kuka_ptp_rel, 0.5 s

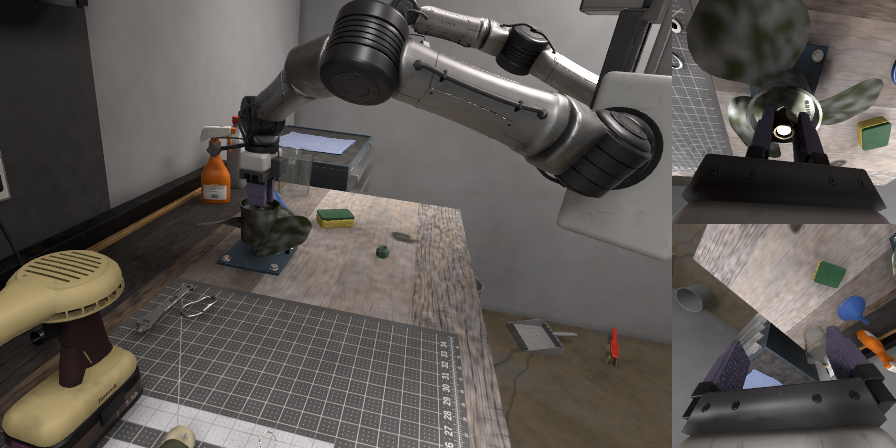R joints 116 -1 -102 49 -63 98 -131, 612 22 379, 0 0 -100, 0 100 0, 94. L joints -60 130 35 80 116 -65 -135, 570 463 141, 0 0 -100, 50 -86 0, 26. Torso joints 380. Camera -118 933 438, 64 -66 -38, -69 -72 9

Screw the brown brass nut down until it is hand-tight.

R: PTP_REL {A1 0.02, A2 0.14, A3 -0.01, A4 0.25, A5 0.00, A6 -0.02, A7 0.08}
L: PTP_REL {A1 -0.39, A2 -0.42, A3 0.87, A4 0.20, A5 -0.67, A6 -0.36, A7 -6.92}
L: GRIP(36.2)
